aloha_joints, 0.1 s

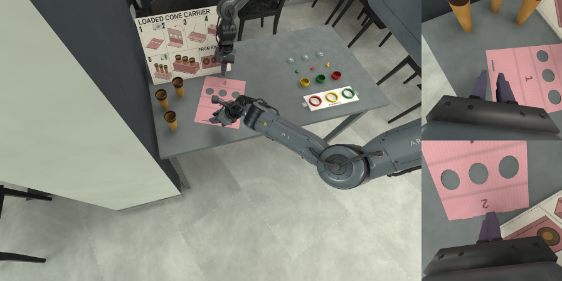R joints 21 56 -54 80 -52 -19 -157, 378 -392 47, 5 13 -99, 94 -34 0, 0. L joints 35 7 -83 67 -9 -40 -120, 475 -116 70, 48 -35 -80, -61 -80 -1, 24. Torso joints 686. Base. Camera 560 344 833, -6 -42 -91, -99 17 -1
[0.611, 0.115, -1.455, 1.169, -0.160, -0.694, -2.097, 0.25, 0.372, 0.976, -0.950, 1.395, -0.915, -0.327, -2.743, 0.00, 0.686, 0.000, 0.000, 0.000]

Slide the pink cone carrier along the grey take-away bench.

[0.600, 0.029, -1.460, 1.064, -0.144, -0.700, -2.082, 0.25, 0.372, 0.975, -0.950, 1.396, -0.914, -0.327, -2.743, 0.00, 0.686, 0.000, 0.000, 0.000]
